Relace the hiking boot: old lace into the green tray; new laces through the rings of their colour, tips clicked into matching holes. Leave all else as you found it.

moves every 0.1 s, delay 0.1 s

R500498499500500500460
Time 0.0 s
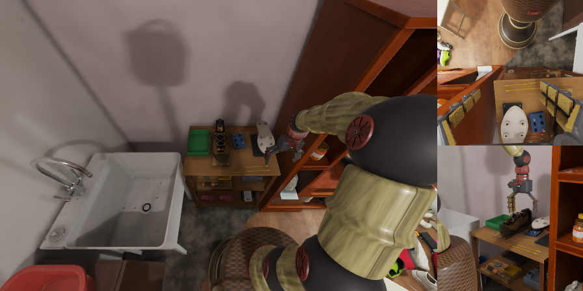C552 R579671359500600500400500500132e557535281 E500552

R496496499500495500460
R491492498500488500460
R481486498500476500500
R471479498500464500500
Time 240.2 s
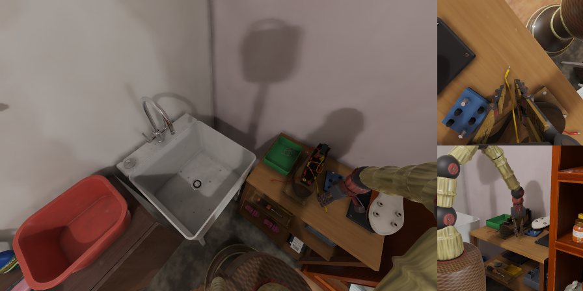C554 R632697309501600500402501480022e586549259 E539554

R506508492500497500500
R507509492500497500500
R505509494
R503508497501499500500
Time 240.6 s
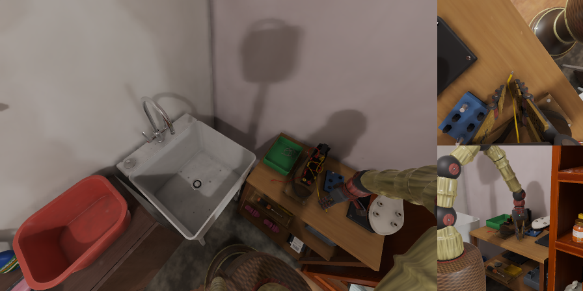C554 R634701307501600500403501476022e588550259 E539554

R500506498
R500503498
hold
hold
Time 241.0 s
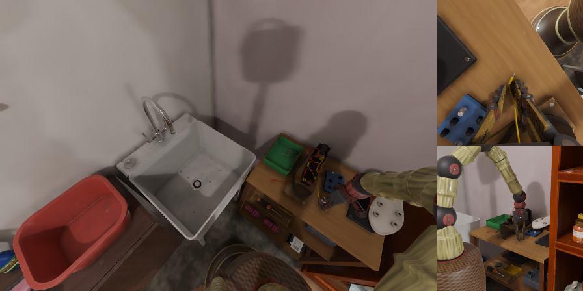C553 R635703307501600501403501476022e590552260 E539554

R499501499500500500478
hold
hold
hold
R500501499
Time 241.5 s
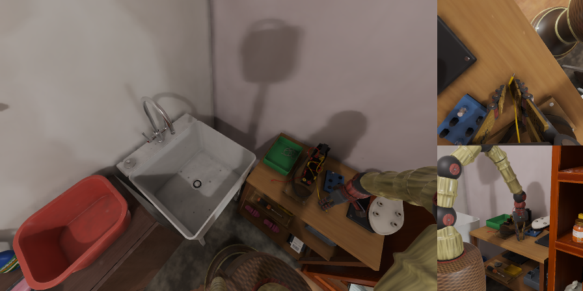C553 R635703307501600500403501475021e590552260 E539554

hold
hold
hold
hold
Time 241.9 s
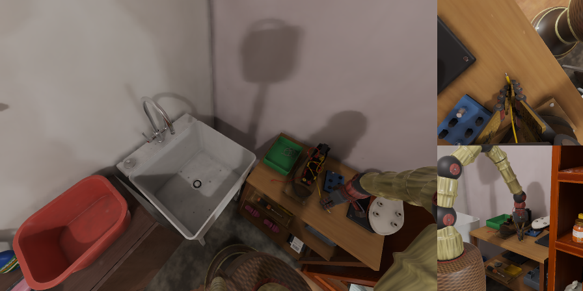C554 R635704307501600500403501476002e590552260 E539554

hold
hold
hold
hold
R500493499
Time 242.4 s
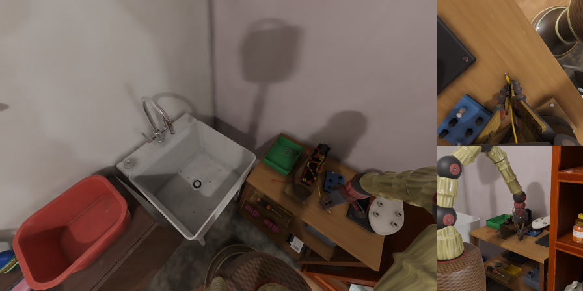C554 R635704307501600500403501476002e590552260 E539554

R500486499
R501475500500502500500
R502468500500506500500
R508467504500517500500
